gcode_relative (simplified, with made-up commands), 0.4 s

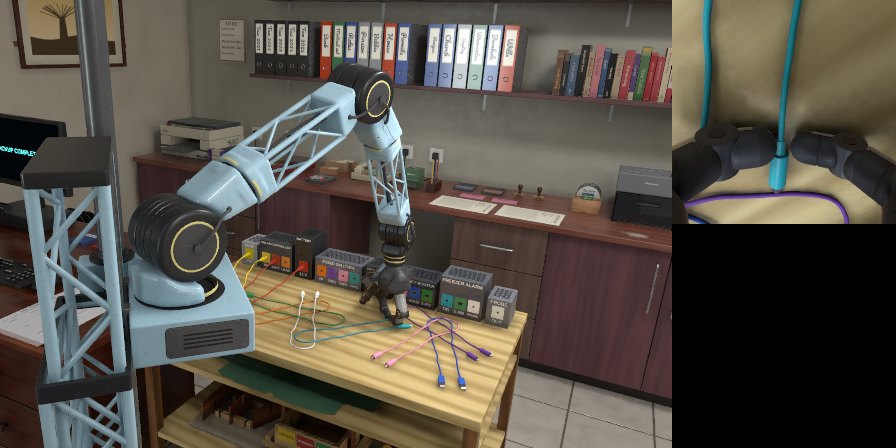R 668 336 803, 0 0 -100, -6 100 0, 9, tips 0 -17 158, 30 122 160, 0 15 160, -30 125 157. Base. Camera -9 -986 1565, 33 89 -31, 94 -34 4

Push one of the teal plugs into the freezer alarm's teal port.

G91 G1 X0.8 Y0.1 Z-0.8 A0.0 B0.0 C0.0 S0.0
M100 (thumb) 0.0 1.2 -0.1
M100 (middle) 0.0 -2.4 -0.3
